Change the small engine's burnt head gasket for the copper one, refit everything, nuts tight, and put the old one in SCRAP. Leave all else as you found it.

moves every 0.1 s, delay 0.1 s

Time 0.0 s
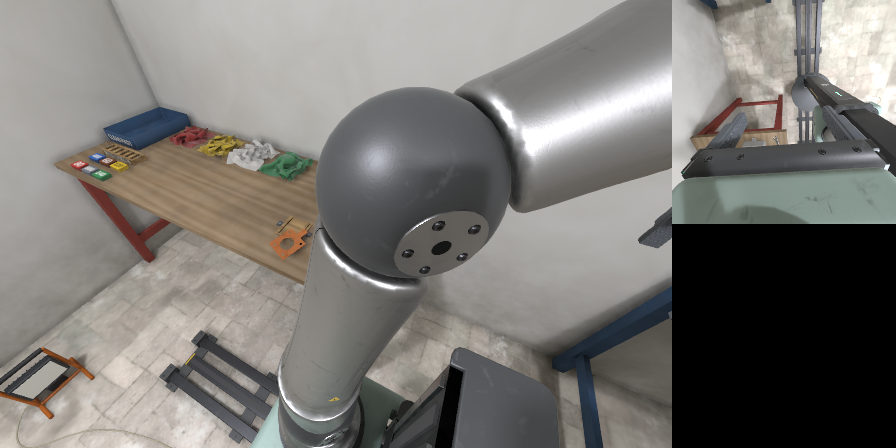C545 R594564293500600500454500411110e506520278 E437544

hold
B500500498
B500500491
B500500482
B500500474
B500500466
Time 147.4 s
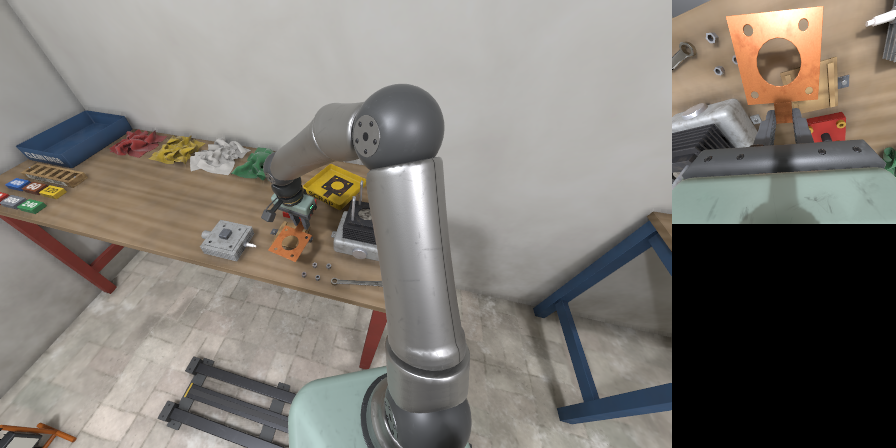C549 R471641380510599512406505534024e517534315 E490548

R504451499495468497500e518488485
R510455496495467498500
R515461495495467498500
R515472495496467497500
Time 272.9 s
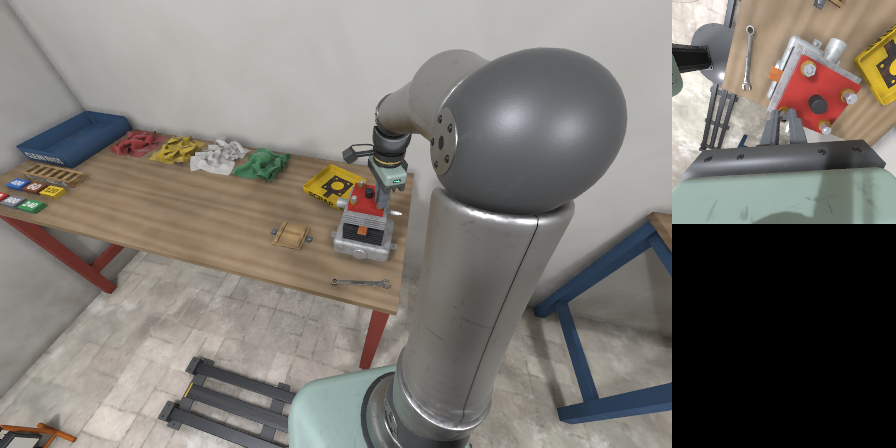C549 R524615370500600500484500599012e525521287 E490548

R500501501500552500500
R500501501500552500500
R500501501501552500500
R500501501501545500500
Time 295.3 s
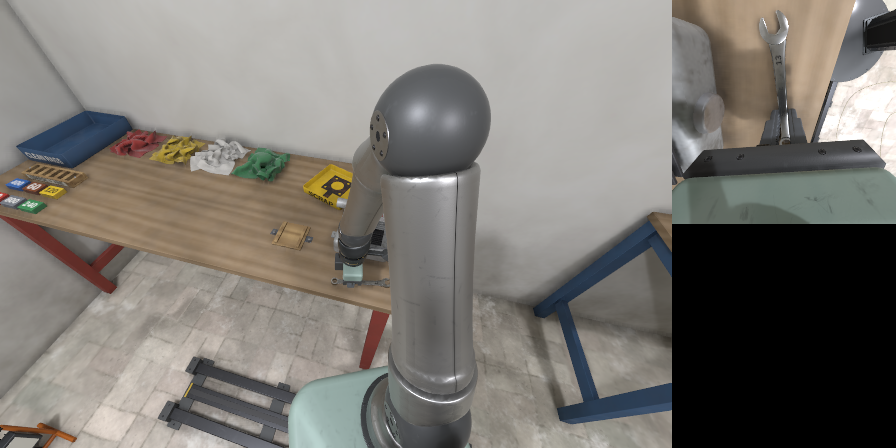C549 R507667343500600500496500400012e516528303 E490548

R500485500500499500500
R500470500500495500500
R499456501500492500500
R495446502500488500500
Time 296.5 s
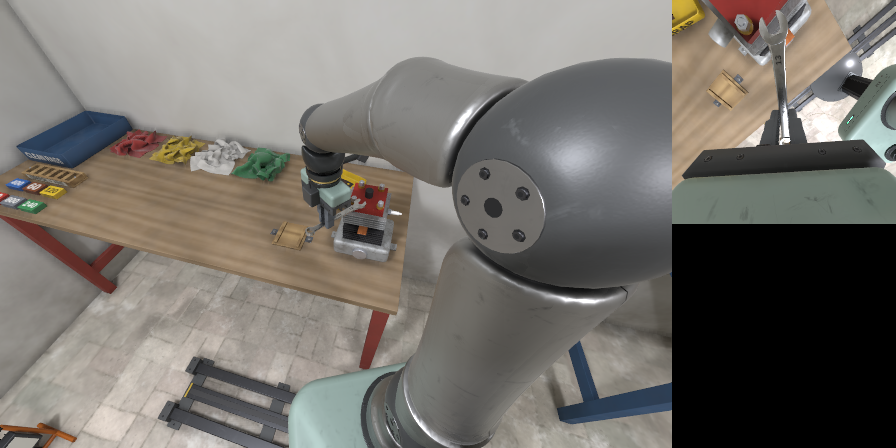C549 R490610350500600500564500423012e524518273 E490548

R496515503500493500500
R500520500500498501500
R500514500
R501507500500500500500
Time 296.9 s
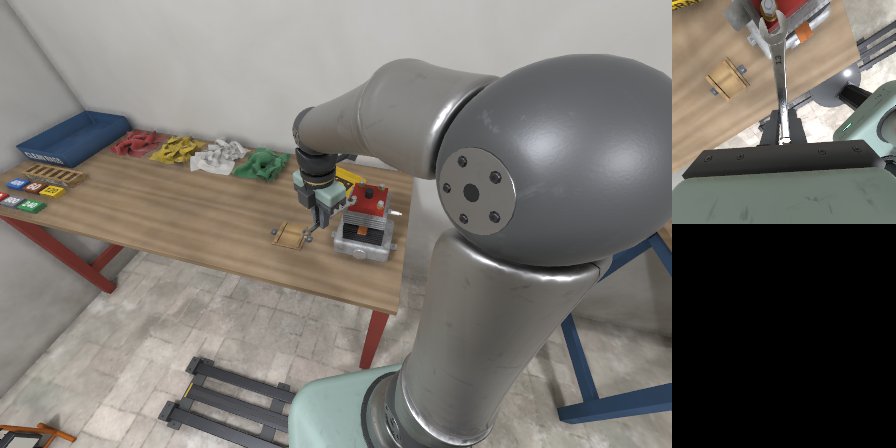C549 R487614351500600500572500431012e522518276 E490548

hold
R500500500
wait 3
R501500500
R502500502500501500500
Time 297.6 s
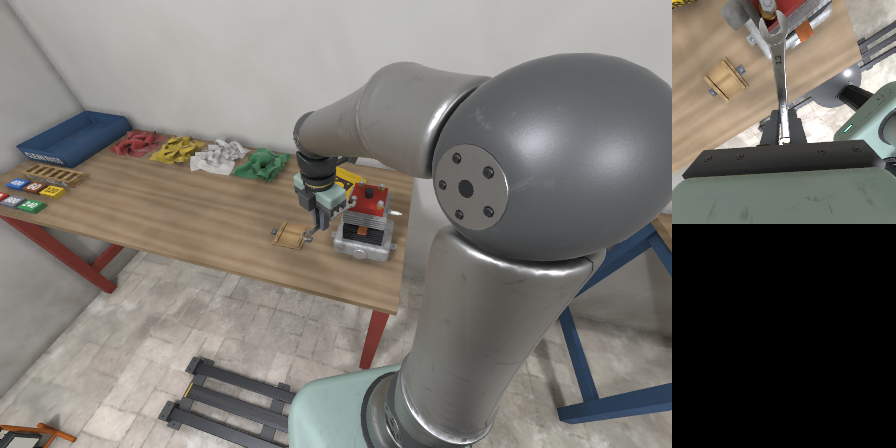C549 R487615352500600500572500431012e522519277 E490548

R502500504500502500500
R502500505
R503500505
R503500505
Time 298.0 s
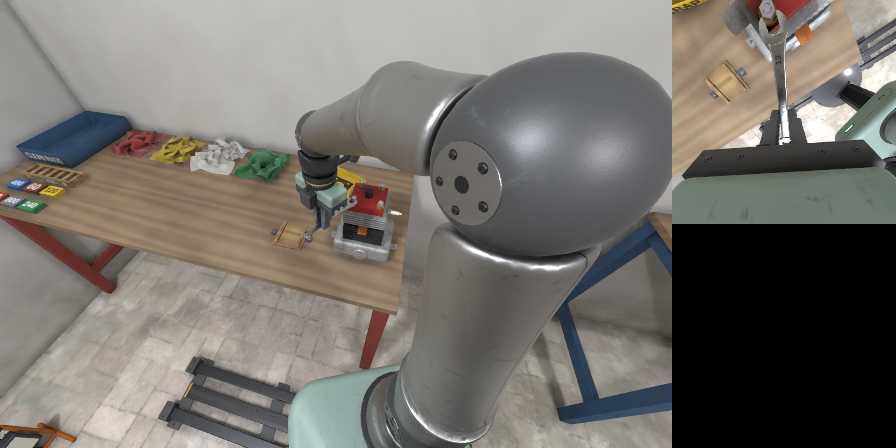C549 R488616353500600500571500429012e522519278 E490548

R503499504
R503499504
R502500503
hold
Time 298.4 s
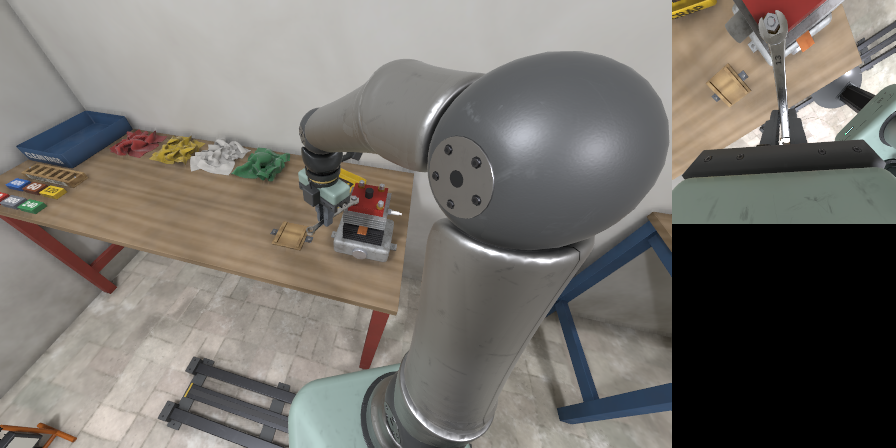C549 R490615355500600500571500430012e522519279 E490548

R500500501
hold
hold
R497500504500504500500
R494500507500510500500
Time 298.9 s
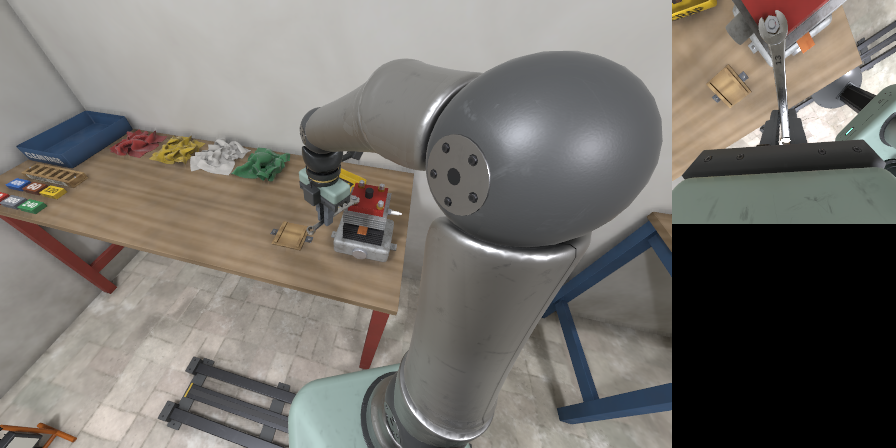C549 R489616356500600500570500429012e522519280 E490548

R492500510500514500500
R491500513500516500500
R491500515501518500500
R492500515501518500500
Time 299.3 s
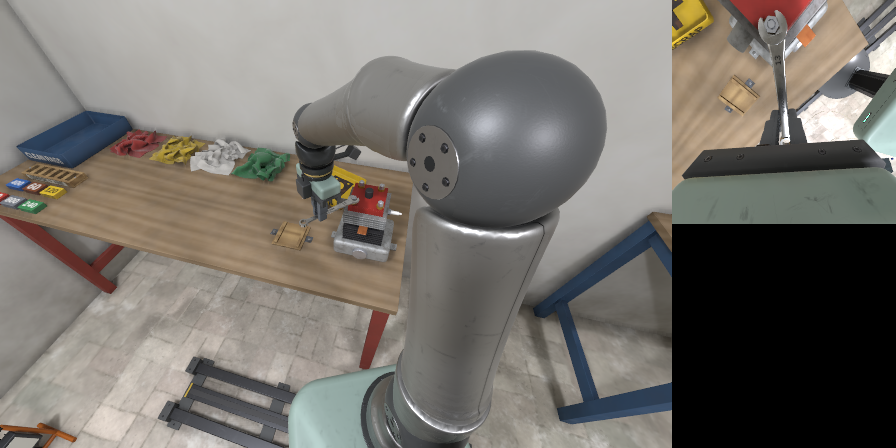C549 R486616360500600499552499415012e520520284 E490548

R493500515501518501500
R494500516501518501500
R495500517501518500500
R496500518500518500500
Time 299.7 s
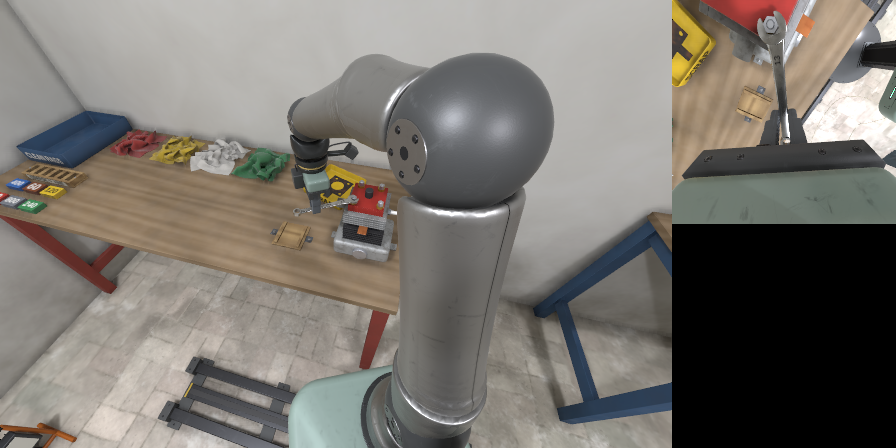C549 R483616366500600500527500404012e518522290 E490548

R497500518501518500500
R499500518501518500500
R500500519501519500500e491505510
R501500519501519500500
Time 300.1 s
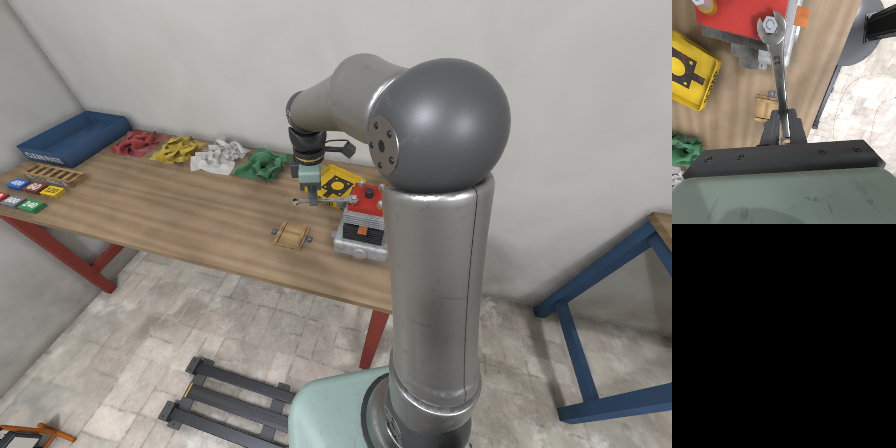C549 R481616374500600499497499400012e514525297 E490548

R502500519501519500500
R504500519502519500500
R505500519502519500500
R506500519501519500500
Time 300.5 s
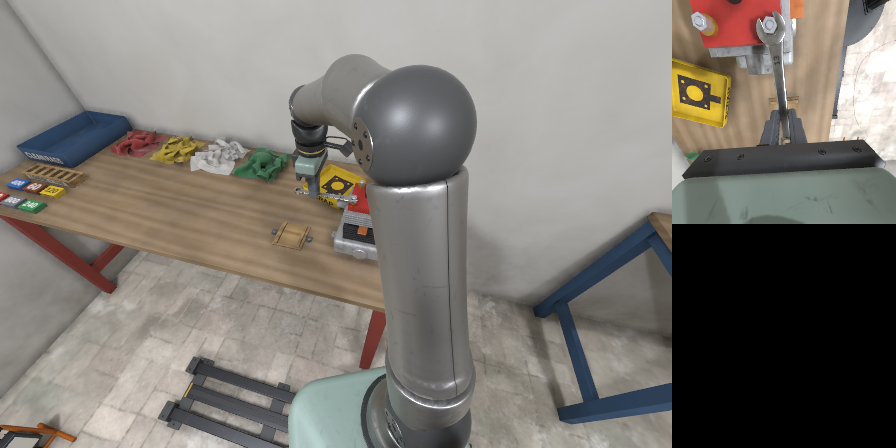C549 R482616380500600500473500404013e512527300 E490548

R508500519501519500500
R509500518502519500500
R511500518502520500500
R512500518501520500500
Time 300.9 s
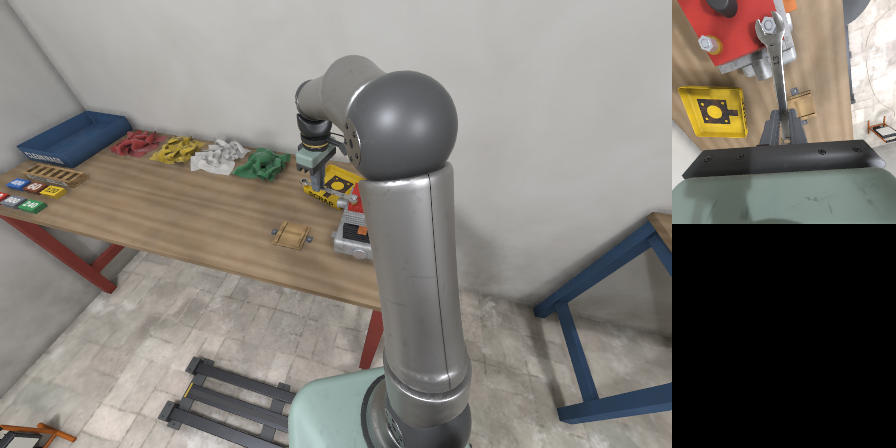C549 R485616388499600500445499416013e510530305 E490548

R513500517501520499500
R515499516502520499500
R516499516502520499500
R518499515501520499500
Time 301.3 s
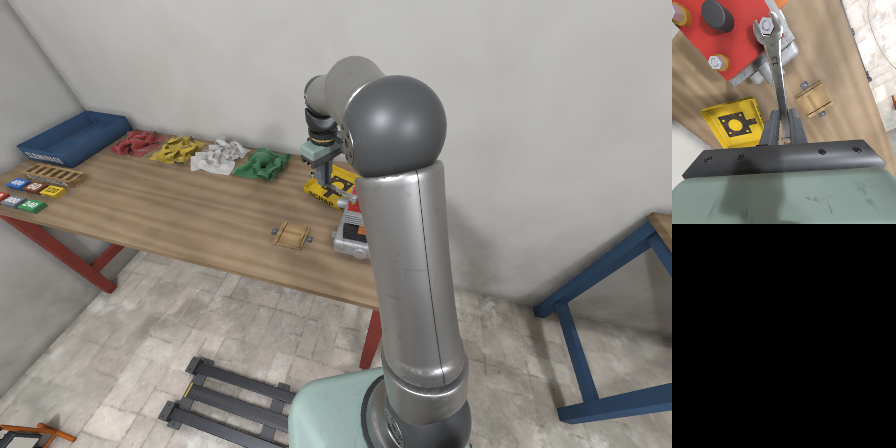C549 R489616392499600500427499432013e510531308 E490548

R519499514501520499500
R520499513502520499500
R519499511502517499500
R518499509501514498500
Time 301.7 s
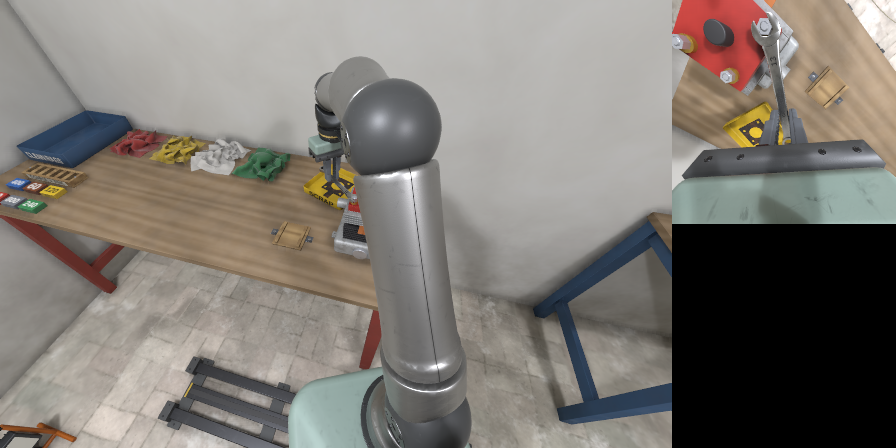C549 R494616397499600500411499454014e510533311 E490548

R514499507501509498500
hold
hold
R504499501501495498500
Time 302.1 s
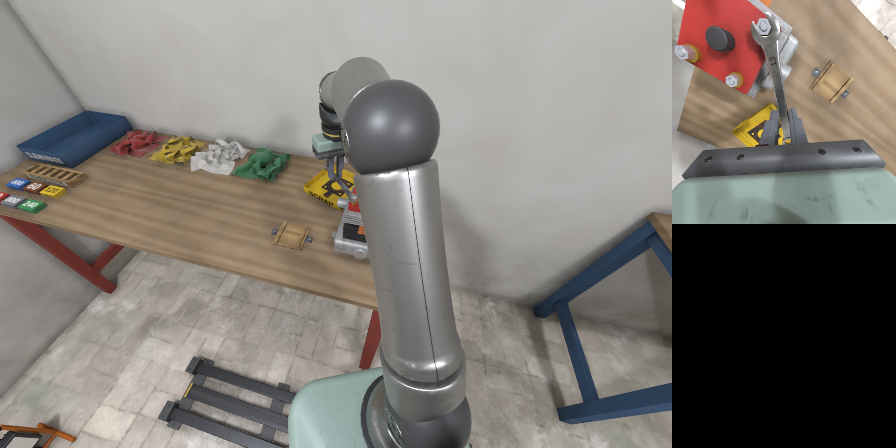C549 R496616398499600500408499461014e510533312 E490548

R498500499501489498500
R495500500501492499500
R494500503
R493499507
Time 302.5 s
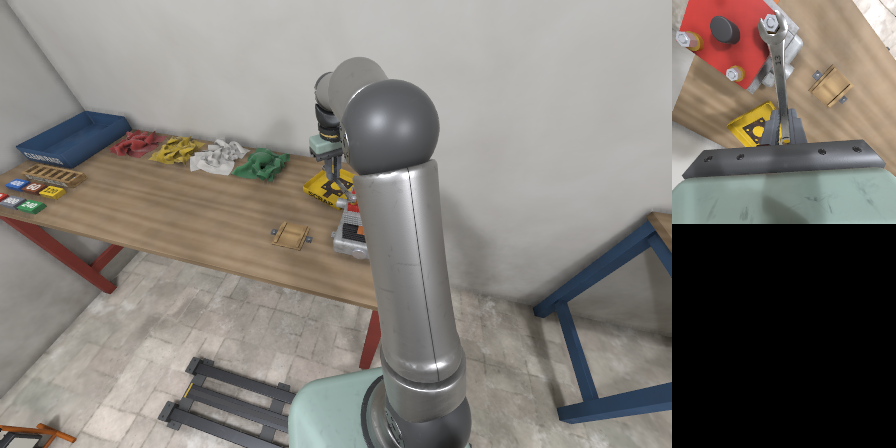C549 R494616398500600501413501451012e509533311 E490548

R492498508
R494493505500499500500
R500488503
R512484507500498500500
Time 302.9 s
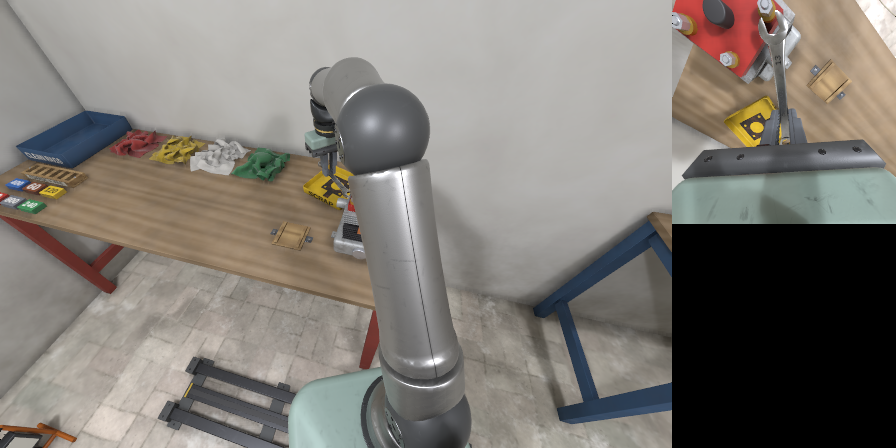C549 R491613401500600501413501451012e508535313 E490548

R525484514500495500500
R535490521500494500500
R538497523500494500500
R526509516500495500500
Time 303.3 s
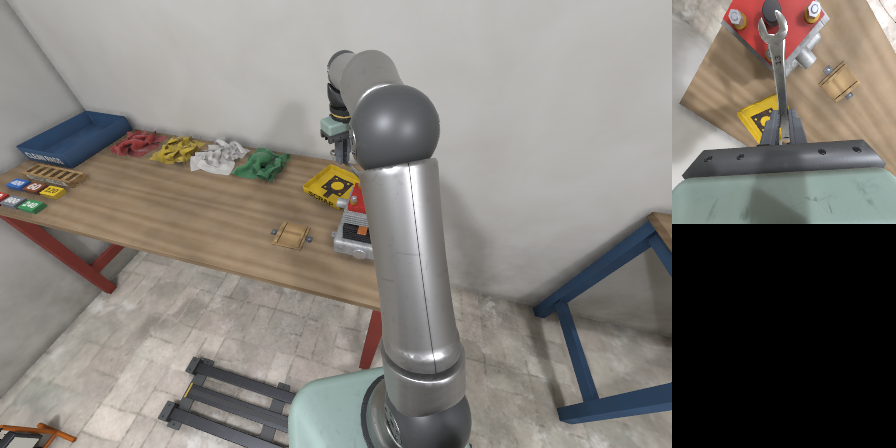C549 R503608408500600501417501445012e512536317 E490548

R511517507
R502517501
R500513500
hold
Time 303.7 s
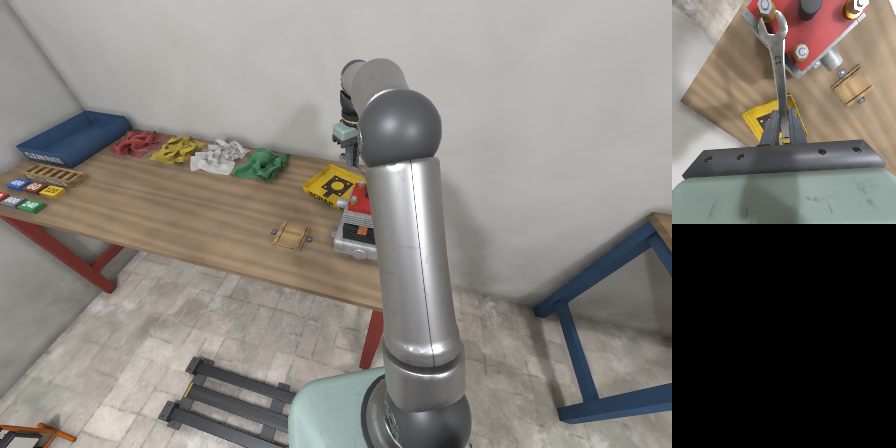C549 R508614410500600501419501442012e514539321 E490548

R500502500
R500500500
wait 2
R502499499
R504499498499500500500
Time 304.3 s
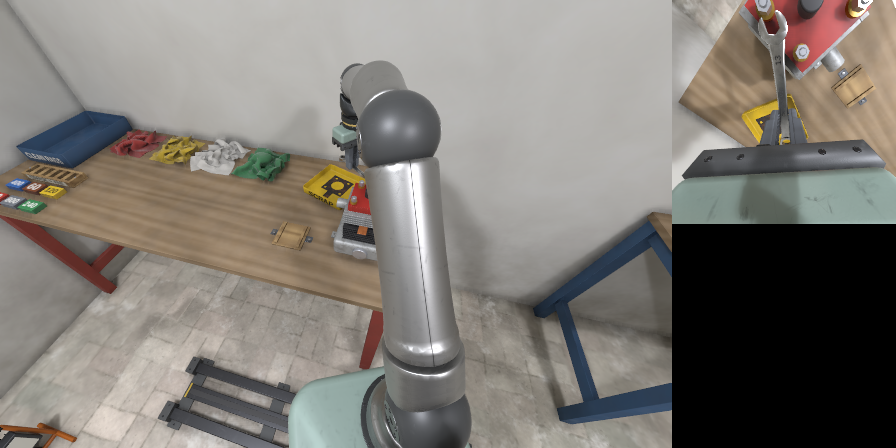C549 R508616410500600501419501442012e514540321 E490548

R504500497
R504500497
R504499496
R505500496
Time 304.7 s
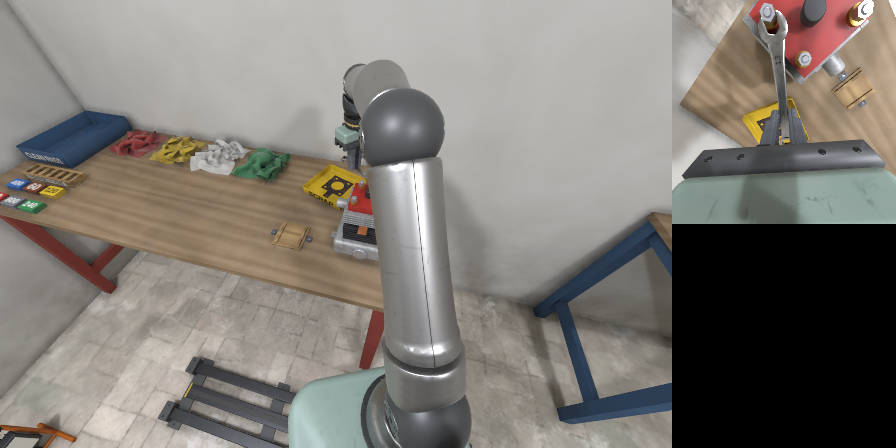C549 R510615409500600500419500442012e515538320 E490548

R504500497
R504500497
hold
hold
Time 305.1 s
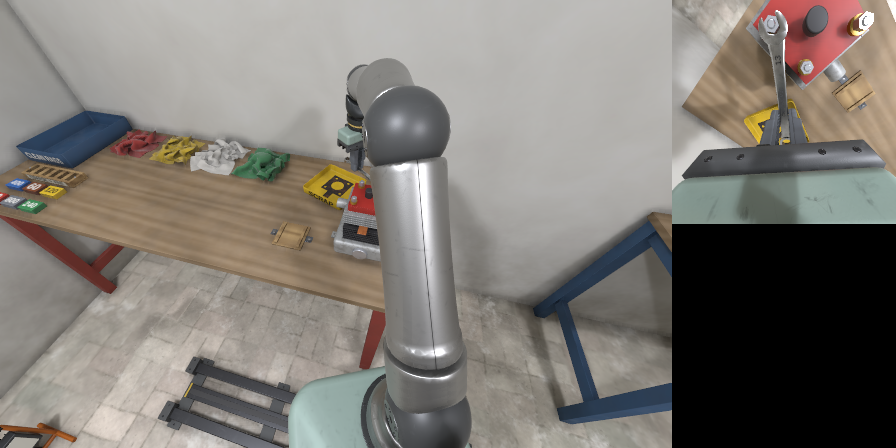C549 R512616408500600500419500442012e516538319 E490548

hold
R504500502500505500500
R508500505500510500500
R511500506500514500500
R514500507500517500500
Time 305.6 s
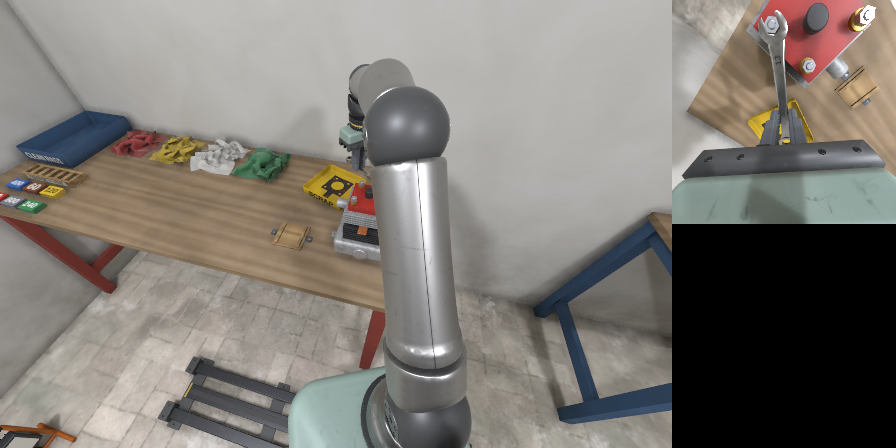C549 R513616409500600500414500448012e516538320 E490548

R516500507500518500500
R516500506500518500500
R517500505500518499500e498504504
R517500504500519499500
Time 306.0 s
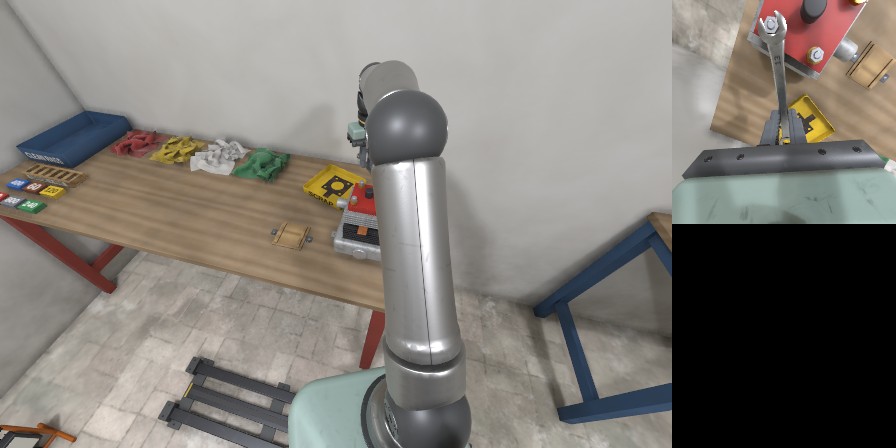C549 R519616412499600500404500472012e517540323 E490548

R517500502500519499500
R518500501500519500500
R518500500500518500500
R519500499500519499500
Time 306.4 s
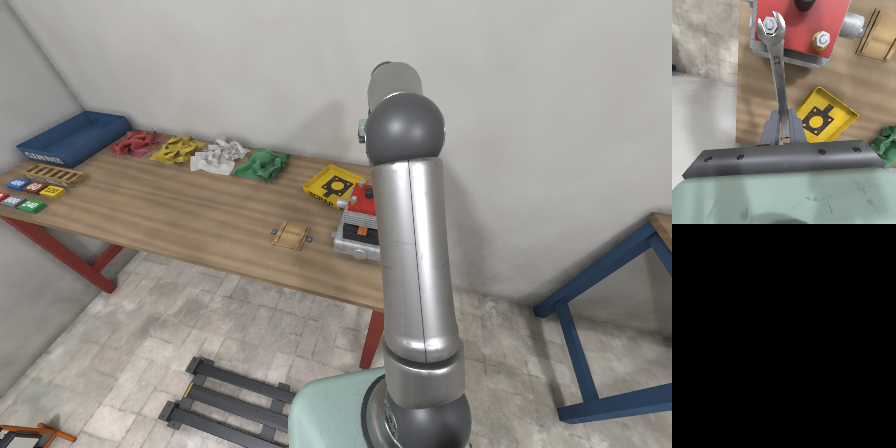C549 R526616413499600500400499500013e518542324 E490548

R519500497500519499500
R519500496500519499500
R519500495500519499500
R519500493499520499500
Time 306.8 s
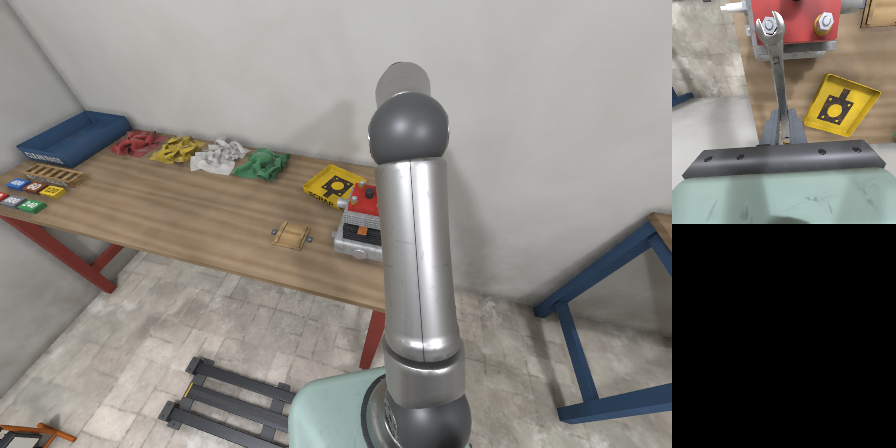C549 R533616412499600500404499527013e519541324 E490548

R519500492499520499500
R518500491499519499500
R518500489499519499500
R518500488499520499500
